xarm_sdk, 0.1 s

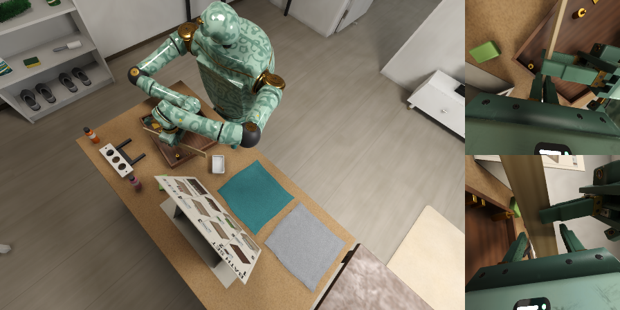R 554 30 908, 96 28 -5, 5 1 100, 66. L 547 64 925, -6 -2 -100, -96 -27 6, 5. Base. Camera 823 487 1745, -42 -22 -88, -62 78 10
right.set_servo_cartesian([553.5, 29.5, 908.1, 92.8, -0.3, 106.4])
right.set_gripper_position(511)
left.set_servo_cartesian([546.8, 64.3, 924.6, 176.3, 0.1, -74.2])
left.set_gripper_position(38)
base.move(0.0, 0.0, 0.0)

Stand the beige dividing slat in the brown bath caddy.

right.set_servo_cartesian([545.1, 27.3, 908.4, 92.8, -0.3, 106.4])
left.set_servo_cartesian([546.9, 64.3, 924.8, 176.4, 0.1, -74.2])
left.set_gripper_position(0)
base.move(0.0, -0.1, 0.0)
